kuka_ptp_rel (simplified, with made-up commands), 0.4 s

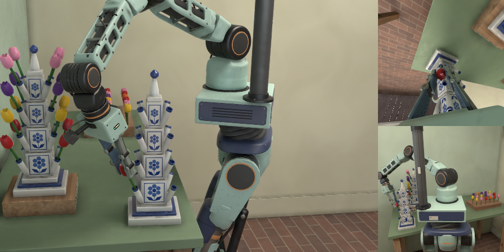R joints -51 60 27 71 -20 82 17, 226 446 170, -20 -42 -89, 89 -46 1, 25. Torso joints 425. Base. Camera -147 1579 643, 17 -94 -29, -98 -19 3

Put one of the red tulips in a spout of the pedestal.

PTP_REL {A1 -0.04, A2 0.17, A3 -0.06, A4 -0.18, A5 -0.03, A6 0.01, A7 -0.03}
GRIP(41.8)
